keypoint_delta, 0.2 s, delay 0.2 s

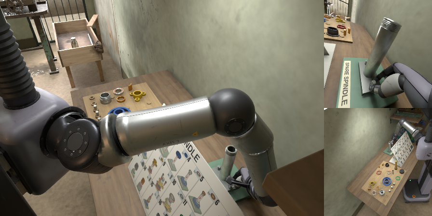R 228 686 448, -38 91 18, 42 0 91, 1, tips 13 29 104, 13 49 105, 5 37 55, -9 36 49. Base. Camera 730, -1 62 78, 100 1 0

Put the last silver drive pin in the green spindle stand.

R500497500499500496502500504t500496500i500504500m500500501r500500500 B500500500
